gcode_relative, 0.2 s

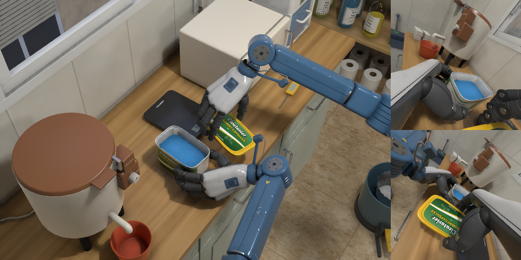R 766 -337 999, 7 -2 -100, 26 97 0, 105, tips 23 8 177, 29 135 180, 6 134 178, -18 132 173, -39 133 153. L 781 -178 949, 89 -20 -41, -22 -98 -1, 92, tips 22 -9 177, 30 -124 178, 6 -121 178, -17 -117 172, -39 -119 156. Camera 250 523 2173, 38 -51 -77, -80 -59 0

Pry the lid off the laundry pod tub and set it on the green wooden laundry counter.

T1 G91 G1 X-6.7 Y-12.3 Z-33.3 A0.0 B0.0 C0.0 S90.8
T2 G91 G1 X0.0 Y0.1 Z0.0 A0.0 B0.0 C0.0 S77.0
